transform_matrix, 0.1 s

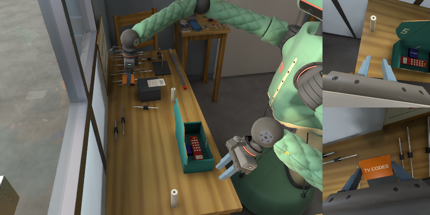R 918 102 911, 14 4 -99, 29 -96 0, 84. L 451 605 899, 52 13 -84, 25 -97 0, 32. Camera 549 1138 1601, 15 -76 -64, -98 -17 -2
right matrix: 0.946 0.294 0.138 0.918 0.291 -0.956 0.038 0.102 0.143 0.004 -0.990 0.911; gripper: 0.084
left matrix: 0.817 0.251 0.519 0.451 0.212 -0.968 0.134 0.605 0.536 0.001 -0.844 0.899; gripper: 0.032

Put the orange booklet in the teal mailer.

right matrix: 0.947 0.294 0.131 0.863 0.291 -0.956 0.039 0.126 0.137 0.001 -0.991 0.909; gripper: 0.079
left matrix: 0.817 0.251 0.519 0.451 0.212 -0.968 0.135 0.605 0.536 0.000 -0.844 0.899
